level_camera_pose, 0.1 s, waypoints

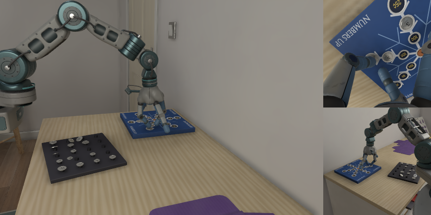R -25 359 948, 9 100 5, 88 -10 46, 14, tips 0 -16 158, 124 0 138, 0 16 157, -124 0 138. Base. Camera 403, 1 29 96, 100 -3 0
R494590487509600505588490546014t500500500i500500500m500500500r500500500 B500500500

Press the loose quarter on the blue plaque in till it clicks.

R493592487508600504588491547014r499500500
